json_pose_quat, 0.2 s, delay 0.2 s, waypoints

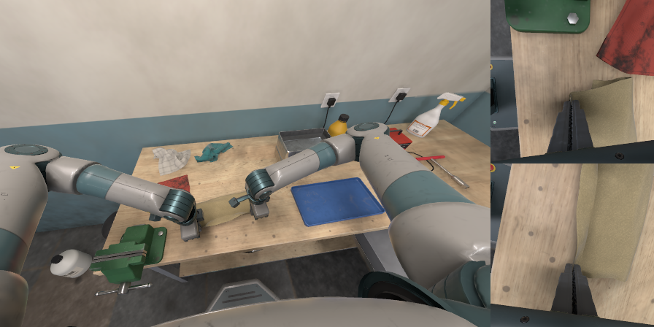R 435 -88 925, 14 2 -99, 98 14 14, 3. L 397 141 924, 13 1 -99, 98 15 13, 2. Base. Head -8 48. Camera 134 -11 1578, 66 -9 -75, -14 -99 0
{"right": {"position": [0.435, -0.088, 0.925], "rotation": [0.046, 0.655, 0.752, 0.052], "gripper": 0.003}, "left": {"position": [0.397, 0.141, 0.924], "rotation": [0.046, 0.651, 0.756, 0.049], "gripper": 0.002}, "base": [0.000, 0.000, 0.000], "head": [-0.140, 0.839]}

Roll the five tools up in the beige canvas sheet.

{"right": {"position": [0.431, -0.088, 0.924], "rotation": [0.042, 0.655, 0.753, 0.049], "gripper": 0.016}, "left": {"position": [0.393, 0.139, 0.924], "rotation": [0.042, 0.651, 0.757, 0.046], "gripper": 0.016}}
